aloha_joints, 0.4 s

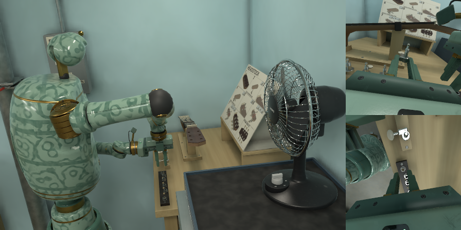R joints 109 24 -122 112 -111 72 -10, 412 -97 64, -1 0 -100, 97 -23 -1, 22. L joints 7 17 -50 114 -59 -45 -92, 461 28 89, 96 -27 1, -27 -96 -1, 23. Torso joints 297. Base. Camera 124 -1350 735, 26 91 -33, 95 -30 -9
[0.120, 0.301, -0.879, 1.984, -1.026, -0.785, -1.605, 0.21, 1.908, 0.414, -2.132, 1.963, -1.935, 1.248, -0.180, 0.20, 0.297, 0.000, 0.000, 0.000]

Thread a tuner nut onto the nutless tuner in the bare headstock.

[0.120, 0.301, -0.879, 1.984, -1.027, -0.785, -1.604, 0.00, 1.904, 0.411, -2.137, 1.961, -1.939, 1.243, -0.193, 0.20, 0.297, 0.000, 0.000, 0.000]
